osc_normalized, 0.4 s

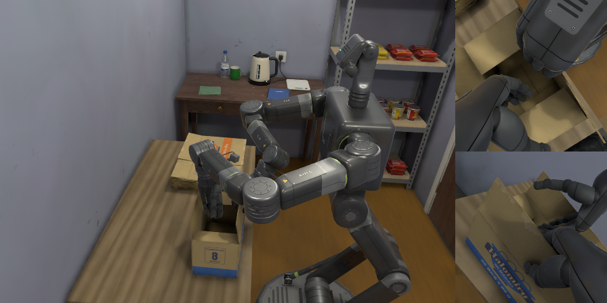R 342 128 193, 0 1 -100, 95 32 0, 0, tips 18 51 121, 20 65 123, 3 57 126, -12 55 120, -27 61 109. L 436 193 220, -15 66 -73, 9 75 66, 81, tips 15 1 124, 21 -95 125, 4 -94 125, -13 -95 122, -27 -95 107. Base. Camera 344 1174 1042, 5 -86 -51, -100 -8 3

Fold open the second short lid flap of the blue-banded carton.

[0.000, 0.000, 0.000, 0.000, 0.000, 0.000, 1.00, -0.015, 0.000, -0.001, 0.000, 0.000, 0.000, -0.001, -0.009, -0.006, 0.000, 0.000, 0.000, 0.000, 0.000, 0.000, 0.000, 0.076, -0.257, 0.000, 0.005, -0.012, -0.68, 0.000, 0.000, 0.000, 0.000, 0.000, 0.000, 0.000, 0.000, 0.000, 0.000, 0.000, 0.000, 0.000, 0.000, 0.000, 0.000, 0.000, 0.000]
